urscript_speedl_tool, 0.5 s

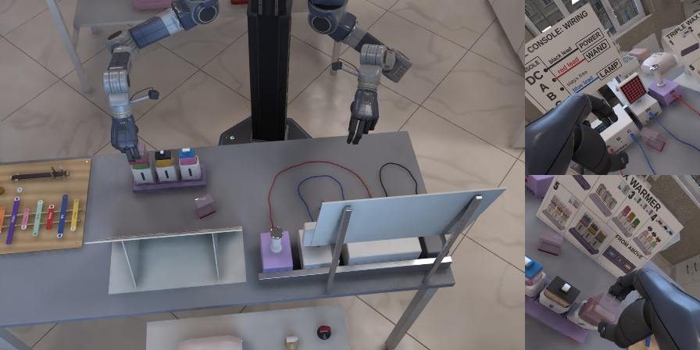R -409 1323 980, -2 99 12, 10 13 -99, 31, tips 16 22 124, 24 68 125, 6 68 125, -10 43 56, -22 42 51. L 259 1246 980, -17 94 -29, 7 30 95, 48, tips 15 -15 125, 23 -78 125, 6 -78 126, -10 -40 66, -21 -39 60. Base. Camera 1520, -1 83 56, 100 1 0

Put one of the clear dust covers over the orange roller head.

speedl(in_tool([0.001, 0.007, 0.048, 0.00, 0.00, 0.00]), a=5) # right
rq_move(213) # right
set_thumb([0.000, 0.000, 0.000]) # right
set_index([0.000, 0.000, 0.000]) # right
set_middle([0.000, 0.000, 0.000]) # right
set_ring([0.000, 0.000, 0.000]) # right
set_little([0.000, 0.000, 0.000]) # right
speedl(in_tool([0.000, 0.000, 0.000, 0.00, 0.00, 0.00]), a=5) # left
rq_move(127) # left
set_thumb([0.000, 0.000, 0.000]) # left
set_index([0.000, 0.000, 0.000]) # left
set_middle([0.000, 0.000, 0.000]) # left
set_ring([0.000, 0.000, 0.000]) # left
set_little([0.000, 0.000, 0.000]) # left
set_base([0.000, 0.000, 0.000])
